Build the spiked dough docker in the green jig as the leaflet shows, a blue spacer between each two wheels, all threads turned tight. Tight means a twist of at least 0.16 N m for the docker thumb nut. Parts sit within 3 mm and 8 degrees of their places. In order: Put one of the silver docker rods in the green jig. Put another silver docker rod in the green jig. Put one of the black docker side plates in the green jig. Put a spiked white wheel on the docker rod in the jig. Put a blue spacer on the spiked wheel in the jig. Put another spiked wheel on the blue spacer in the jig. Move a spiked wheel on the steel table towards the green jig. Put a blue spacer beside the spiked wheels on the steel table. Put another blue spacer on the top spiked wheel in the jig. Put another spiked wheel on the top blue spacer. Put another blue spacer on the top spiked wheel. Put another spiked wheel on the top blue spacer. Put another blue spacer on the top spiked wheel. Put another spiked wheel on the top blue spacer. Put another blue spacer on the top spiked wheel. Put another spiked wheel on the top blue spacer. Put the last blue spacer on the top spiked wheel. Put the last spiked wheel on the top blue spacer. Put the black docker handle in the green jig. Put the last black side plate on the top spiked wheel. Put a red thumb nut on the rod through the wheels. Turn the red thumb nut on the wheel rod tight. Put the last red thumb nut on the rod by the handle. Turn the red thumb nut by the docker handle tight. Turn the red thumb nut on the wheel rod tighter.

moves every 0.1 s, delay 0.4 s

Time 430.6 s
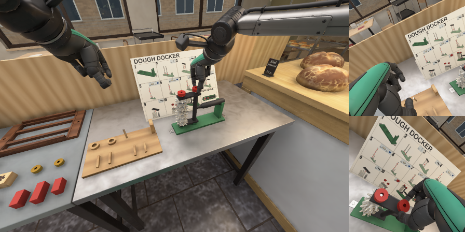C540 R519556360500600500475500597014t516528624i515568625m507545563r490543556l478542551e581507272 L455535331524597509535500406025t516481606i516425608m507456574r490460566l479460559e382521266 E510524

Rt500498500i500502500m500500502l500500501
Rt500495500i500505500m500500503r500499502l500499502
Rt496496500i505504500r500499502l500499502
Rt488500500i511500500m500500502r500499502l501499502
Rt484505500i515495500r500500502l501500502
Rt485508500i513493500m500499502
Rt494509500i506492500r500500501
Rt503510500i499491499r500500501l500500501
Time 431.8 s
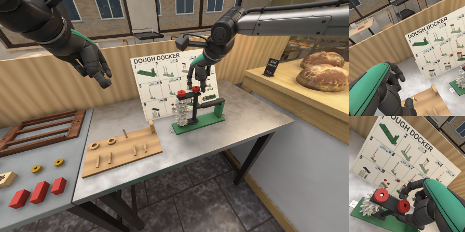C540 R519556360500600500475500597007t498532624i532564625m507544568r490542560l478541555e581507272 L455535331524597509535500407025t516481606i516425608m507456574r490460566l479460559e382521266 E510524

Rt510505498i494495497
Rt510505498i493495497m500500501
Rt511506498i492494497l501500501
Rt511507498i493493498
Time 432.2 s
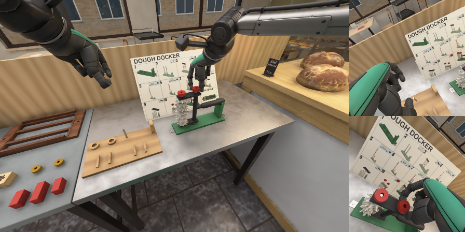C540 R519556360500600500475500597005t501534624i529562625m507544568r490542561l478541556e581506272 L455535331524597509535500406025t516481606i516425608m507456574r490460566l479460559e382521266 E510524

Rt511508497i494493498
Rt510509497i496492498
Rt504499500i496501500
Rt502497500i498504500
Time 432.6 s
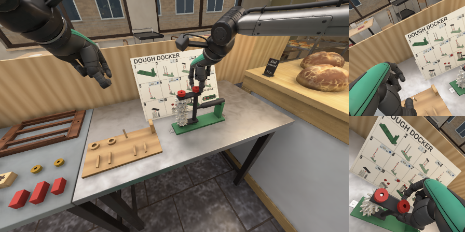C540 R519556360500600500475500597011t508529624i521566625m507544569r490542561l479541556e581506272 L455535331524597509535500407025t516481606i516425608m507456574r490460566l479460559e382521266 E510524

Rt501495500i499505500
Rt498497500i503504500
R500500500t491499500i509501500
Rt485504500i514496500
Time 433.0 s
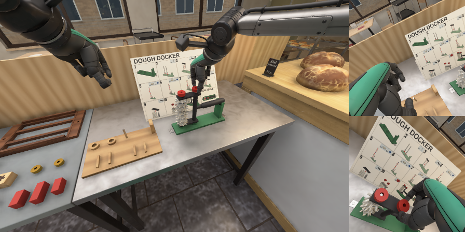C540 R519556360500600500475500597014t515527624i515568625m507544569r490542561l479541556e581506272 L455535331524597509535500406025t516481606i516425608m507456574r490460566l479460559e382521266 E510524

Rt485507500i515493500
Rt491508500i509492500
Rt499509499i501492499
Rt506511499i495490498
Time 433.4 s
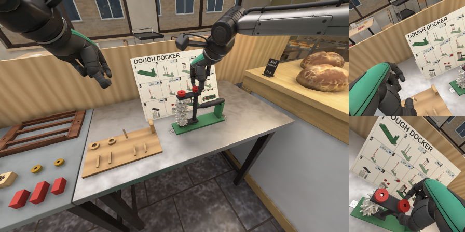C540 R519556360500600500475500597020t510524624i521572625m507544569r490542561l479541556e581507272 L455535331524597509535500406025t516481606i516425608m507456574r490460566l479460559e382521266 E510524

Rt508510499i494490498
Rt508506500i495493498
Rt508505499i495494498
Rt509505499i494495498
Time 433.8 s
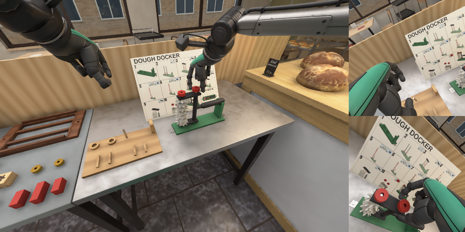C540 R519556360500600500475500597005t499534624i531562625m507544569r490542561l479541556e581507272 L455535331524597509535500406025t516481606i516425608m507456574r490460566l479460559e382521266 E510524

Rt510505498i494495497r500500501
Rt511505498i493494497
Rt512506498i493494498
Rt511508498i493493498
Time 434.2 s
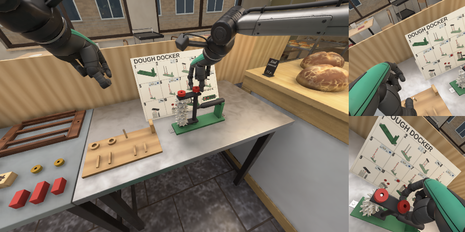C540 R519556360500600500475500597005t502534624i528562625m507544569r490542561l479541556e581506272 L455535331524597509535500406025t516481606i516425608m507456574r490460566l479460559e382521266 E510524

Rt510509498i495492498
Rt508510497i497491498
Rt503498500i498502500
Rt501495500i499505500
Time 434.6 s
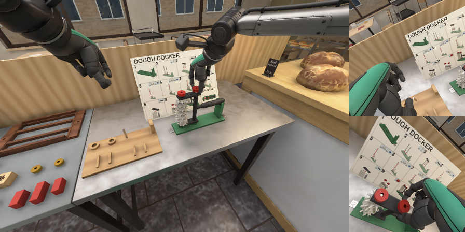C540 R519556360500600500475500597012t509529624i520566625m507544569r490542562l479541557e581507272 L455535331524597509535500406025t516481606i516425608m507456574r490460566l479460559e382521266 E510524

Rt499495500i500505500
Rt494498500i506503500
Rt487502500i512498500
Rt484507500i515494500
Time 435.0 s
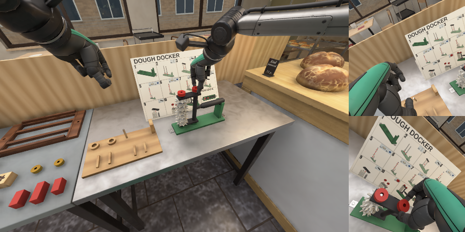C540 R519556360500600500475500597015t516527624i515569625m507544569r490542562l479541557e581507272 L455535331524597509535500406025t516481606i516425608m507456574r490460566l479460559e382521266 E510524

Rt488508499i512492499
Rt496509499i504492499
Rt504510499i498491498
Rt508510499i494490498
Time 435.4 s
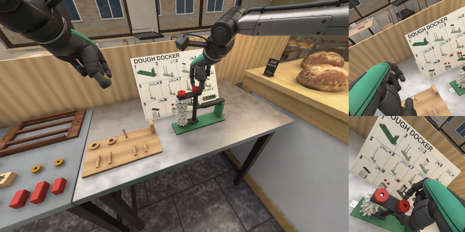C540 R519556360500600500475500597018t506525624i524571625m507544569r490542562l479541557e581506272 L455535331524597509535500406025t516481606i516425608m507456574r490460566l479460559e382521266 E510524

Rt508506500
Rt508505500i495494499
Rt509504499i495494498
Rt510504499i494495498
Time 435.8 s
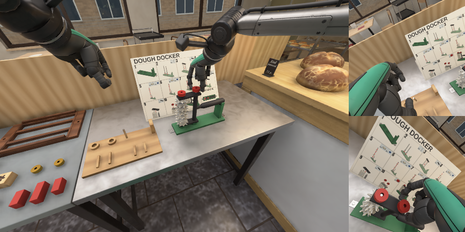C540 R519556360500600500475500597003t500535624i531562624m507544569r490542562l479541557e581506272 L455535331524597509535500406025t516481606i516425608m507456574r490460566l479460559e382521266 E510524

Rt511505498i493494497
Rt511506498i492494497
Rt511507498i493493498
Rt510509497i494492498
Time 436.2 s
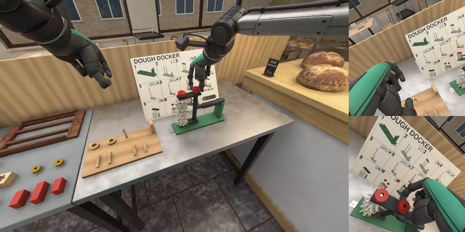C540 R519556360500600500475500597006t503533624i528563625m507544569r490542562l479541557e581507272 L455535331524597509535500406025t516481606i516425608m507456574r490460566l479460559e382521266 E510524

Rt509510497i496492498
Rt504499500i497501500
Rt502496500i499504500
Rt501495500i500505500
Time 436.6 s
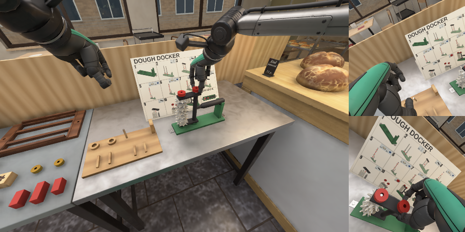C540 R519556360500600500475500597012t511528624i519567625m507544569r490542562l479541557e581507272 L455535331524597509535500406025t516481606i516425608m507456574r490460566l479460559e382521266 E510524

Rt497497500i503504500
Rt490500500i510500500
Rt485505500i515495500
Rt485508500i514492500
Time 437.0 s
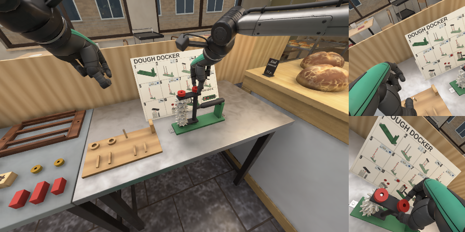C540 R519556360500600500475500597017t516526624i515570625m507544569r490542562l479541557e581507272 L455535331524597509535500406025t516481606i516425608m507456574r490460566l479460559e382521266 E510524

Rt492508499i507492499
Rt500509499i499492499
Rt507511499i495490498
Rt508510499i494490498
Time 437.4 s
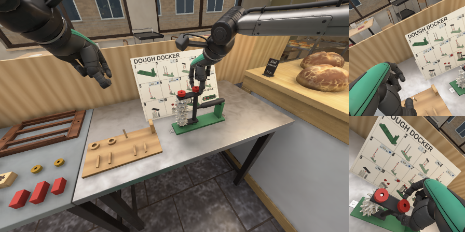C540 R519556360500600500475500597016t503526624i528569625m507544569r490542562l479541557e581506272 L455535331524597509535500406025t516481606i516425608m507456574r490460566l479460559e382521266 E510524

Rt508505500i495494498
Rt508505500
Rt509504499i494495498
Rt511505498i494495497
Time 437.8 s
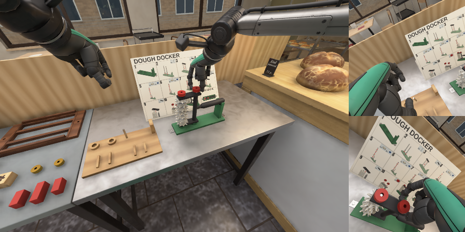C540 R519556360500600500475500597003t500535624i530561625m507544569r490542562l479541557e581506272 L455535331524597509535500406025t516481606i516425608m507456574r490460566l479460559e382521266 E510524

Rt512505498i493494498
Rt512507498i493494498
Rt511508498i493493498
Rt510509497i495492497
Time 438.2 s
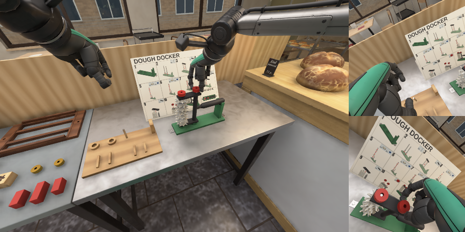C540 R519556360500600500475500597007t503532624i527564625m507544569r490542562l479541557e581506272 L455535331524597509535500406025t516481606i516425608m507456574r490460566l479460559e382521266 E510524

hold
Rt502498500i498503500
Rt501495500i499505500
Rt498495500i501505500
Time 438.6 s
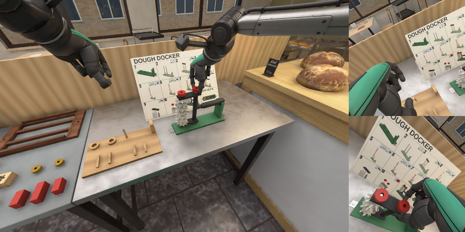C540 R519556360500600500475500597013t513528624i518567625m507544569r490542562l479541557e581507272 L455535331524597509535500406025t516481606i516425608m507456574r490460566l479460559e382521266 E510524

Rt492498500i507502500
R500500500t486503500i513497500
Rt484507500i515493500
Rt489508500i510492500
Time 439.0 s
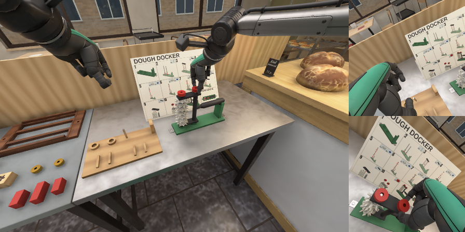C540 R519556360500600500475500597018t516525624i515571625m507544569r490542562l479541557e581507272 L455535331524597509535500406025t516481606i516425608m507456574r490460566l479460559e382521266 E510524

Rt498509499i503492499
Rt505510499i496490498
Rt508511499i494490498
Rt508506500i495493499
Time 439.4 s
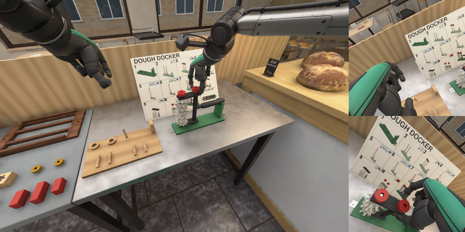C540 R519556360500600500475500597013t500528624i530568625m507544569r490542562l479541557e581507272 L455535331524597509535500406025t516481606i516425608m507456574r490460566l479460559e382521266 E510524

Rt508505499i495494498
Rt509504499i495494498
Rt510505498i494495497
Rt511505498i493495497
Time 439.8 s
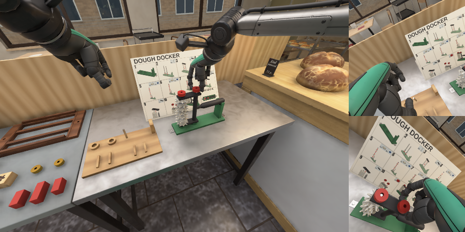C540 R519556360500600500475500597003t500535624i530561625m507544569r490542562l479541557e581507272 L455535331524597509535500406025t516481606i516425608m507456574r490460566l479460559e382521266 E510524

Rt512506498i493494498
Rt511507498i493493498
Rt510509498i494492498
Rt508510497
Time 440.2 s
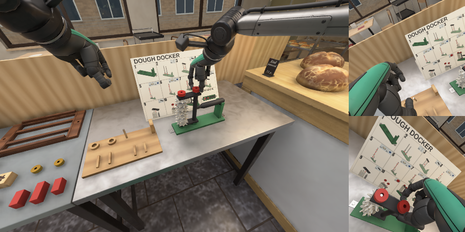C540 R519556360500600500475500597008t504531624i526564625m507544569r490542562l479541557e581507272 L455535331524597509535500406025t516481606i516425608m507456574r490460566l479460559e382521266 E510524

Rt503499500i497502500
Rt501496500i499505500
Rt500496500i500505500
Rt496497500i505503500
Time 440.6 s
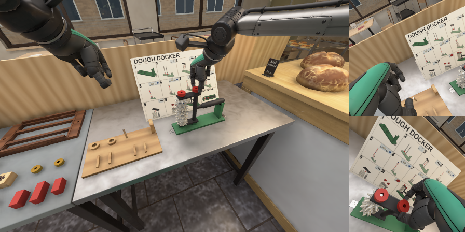C540 R519556360500600500475500597013t514528624i516567625m507544569r490542562l479541557e581507272 L455535331524597509535500406025t516481606i516425608m507456574r490460566l479460559e382521266 E510524

Rt489501500i511499500
Rt484505500i515495500
Rt485508500i513493500
Rt494509499i506492499
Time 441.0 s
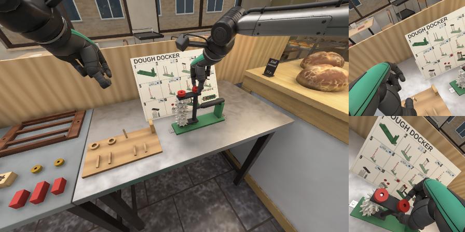C540 R519556360500600500475500597019t515524624i515572625m507544569r490542562l479541557e581507272 L455535331524597509535500406025t516481606i516425608m507456574r490460566l479460559e382521266 E510524

Rt503510499i499491499
Rt508511499i494489498
Rt508506500
Rt508505499i495493498
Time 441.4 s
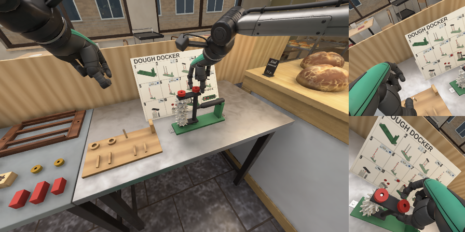C540 R519556360500600500475500597012t498529625i532567625m507544569r490542562l479541557e581507272 L455535331524597509535500406025t516481606i516425608m507456574r490460566l479460559e382521266 E510524

Rt509504499i495494498
Rt510504499i494495498
Rt510505498i493495497
Rt511506498i493494497
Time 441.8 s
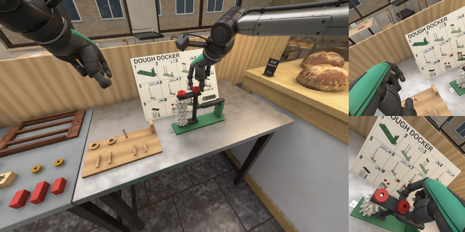C540 R519556360500600500475500597003t501535624i530561625m507544569r490542562l479541557e581507272 L455535331524597509535500406025t516481606i516425608m507456574r490460566l479460559e382521266 E510524

Rt511507497i493494497
Rt511508498i494493498
Rt509510497i495492498
Rt504500500i496501500
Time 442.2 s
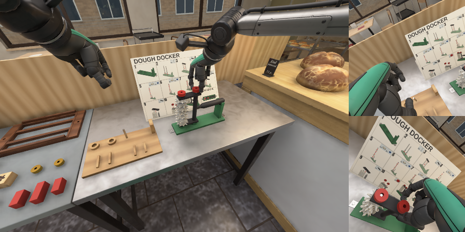C540 R519556360500600500475500597009t506530624i525565625m507544569r490542562l479541557e581507272 L455535331524597509535500406025t516481606i516425608m507456574r490460566l479460559e382521266 E510524

Rt502497500i498503500
Rt501495500i499505500
Rt498497500i502504500
Rt491499500i508501500
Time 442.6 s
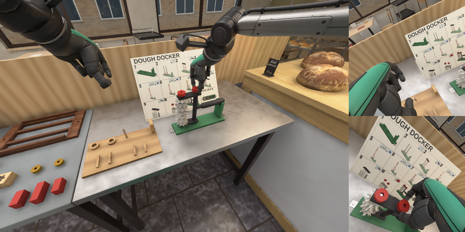C540 R519556360500600500475500597013t515528624i516568625m507544569r490542562l479541557e581507272 L455535331524597509535500406025t516481606i516425608m507456574r490460566l479460559e382521266 E510524

Rt485504500i514496500
Rt485507500i515493500
Rt491508500i509492500
Rt499509499i501491499
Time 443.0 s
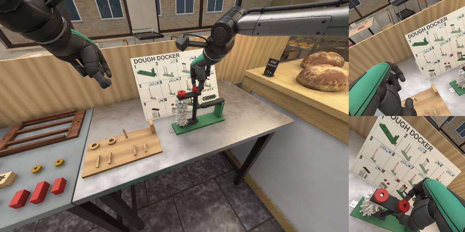C540 R519556360500600500475500597020t514524624i516572625m507544569r490542562l479541557e581507272 L455535331524597509535500406025t516481606i516425608m507456574r490460566l479460559e382521266 E510524

Rt506511499i495490498
Rt508510499i494490498
Rt508506500i495494498
Rt509505499
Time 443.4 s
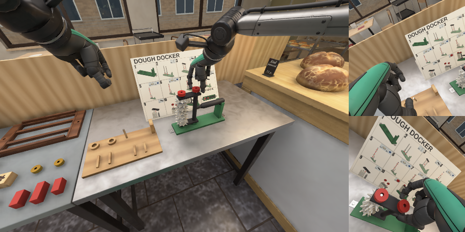C540 R519556360500600500475500597009t498531624i532565625m507544569r490542562l479541557e581507272 L455535331524597509535500406025t516481606i516425608m507456574r490460566l479460559e382521266 E510524

Rt510504499i495495498
Rt510505498i494494497
Rt511505498i493494497
Rt511506498i492494498
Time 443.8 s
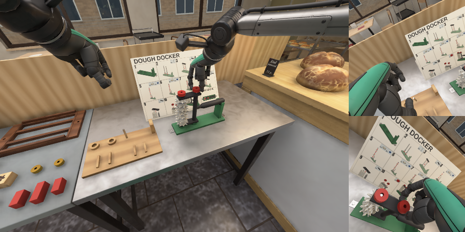C540 R519556360500600500475500597004t501535624i529562625m507544569r490542562l479541557e581507272 L455535331524597509535500406025t516481606i516425608m507456574r490460566l479460559e382521266 E510524

Rt511508498i493493498
Rt510509498i495492498
Rt508510497i497491498
Rt503498500i498502500
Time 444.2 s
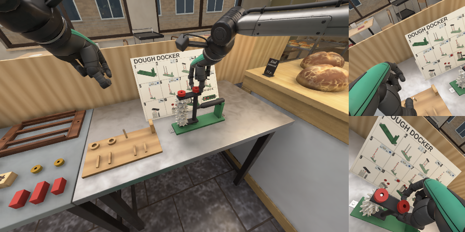C540 R519556360500600500475500597010t507530624i523565625m507544569r490542562l479541557e581507272 L455535331524597509535500406025t516481606i516425608m507456574r490460566l479460559e382521266 E510524

Rt501495500i499505500
R500500499t499496500i500505500
Rt494498500i506503500
R500500500t487502500i512498500
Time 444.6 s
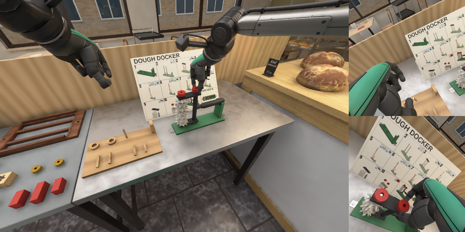C540 R519556360500600500475500597013t516528624i515568625m507544569r490542562l479541557e581507272 L455535331524597509535500406025t516481606i516425608m507456574r490460566l479460559e382521266 E510524

Rt484506499i515494499
Rt488508499i512492499
Rt496509499i504492499
Rt503510500i497491499
